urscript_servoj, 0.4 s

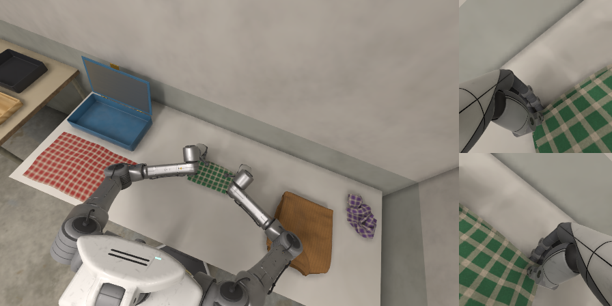R joints 43 39 -63 101 26 -73 70, 658 -146 819, -8 0 -100, 100 0 -8, 1, tips 18 46 132, 25 63 135, 6 63 135, -11 60 132. L joints 41 29 -55 95 21 -77 63, 676 102 818, -8 0 -100, -100 0 8, 0, tips 18 -48 131, 25 -62 135, 6 -63 134, -12 -59 131. Torso joints 755. Base. Camera 142 -114 1982, 48 6 -87, 36 -92 14
servoj([0.7579, 0.6870, -1.0967, 1.7695, 0.4462, -1.2769, 1.2289]) # right
rq_move(253) # right
set_thumb([0.018, 0.046, 0.132]) # right
set_index([0.025, 0.063, 0.135]) # right
set_middle([0.006, 0.063, 0.135]) # right
set_ring([-0.011, 0.060, 0.132]) # right
servoj([0.7209, 0.5001, -0.9609, 1.6505, 0.3666, -1.3523, 1.1048]) # left
rq_move(255) # left
set_thumb([0.018, -0.048, 0.131]) # left
set_index([0.025, -0.062, 0.135]) # left
set_middle([0.006, -0.063, 0.134]) # left
set_ring([-0.012, -0.059, 0.131]) # left
set_torso([0.755])
set_base([0.000, 0.000, 0.0000])

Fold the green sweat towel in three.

servoj([0.7569, 0.6935, -1.0925, 1.7902, 0.4337, -1.2877, 1.2356]) # right
rq_move(255) # right
set_thumb([0.019, 0.061, 0.126]) # right
set_index([0.023, 0.052, 0.131]) # right
set_middle([0.006, 0.058, 0.132]) # right
servoj([0.7190, 0.5065, -0.9585, 1.6763, 0.3550, -1.3678, 1.1110]) # left
set_thumb([0.019, -0.062, 0.125]) # left
set_index([0.022, -0.051, 0.131]) # left
set_middle([0.006, -0.058, 0.132]) # left
set_ring([-0.012, -0.058, 0.131]) # left
